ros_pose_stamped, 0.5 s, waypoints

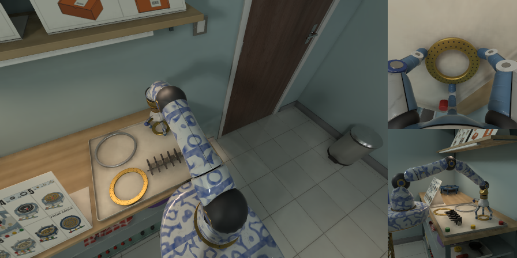R 655 9 819, -1 0 -100, 100 2 -1, 104, tips 0 -60 147, 52 30 147, -51 29 146. Base. Camera 7 117 1600, 55 -28 -79, -46 -89 0
pose: {position: {x: 0.6551, y: 0.0087, z: 0.8186}, orientation: {x: -0.700, y: -0.714, z: 0.001, w: 0.002}}
gripper: {position: 0.1036}
thumb: {thumb_x: 0.0000, thumb_y: -0.0605, thumb_z: 0.1469}
index: {index_x: 0.0524, index_y: 0.0301, index_z: 0.1467}
middle: {middle_x: -0.0509, middle_y: 0.0287, middle_z: 0.1464}
base: {forward: 0.0000, left: 0.0000, turn_left: 0.000}

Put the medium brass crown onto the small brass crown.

pose: {position: {x: 0.6668, y: 0.0400, z: 0.8648}, orientation: {x: -0.700, y: -0.714, z: 0.002, w: 0.003}}
gripper: {position: 0.0886}
thumb: {thumb_x: 0.0000, thumb_y: -0.0483, thumb_z: 0.1468}
index: {index_x: 0.0333, index_y: 0.0191, index_z: 0.1465}
middle: {middle_x: -0.0319, middle_y: 0.0184, middle_z: 0.1452}
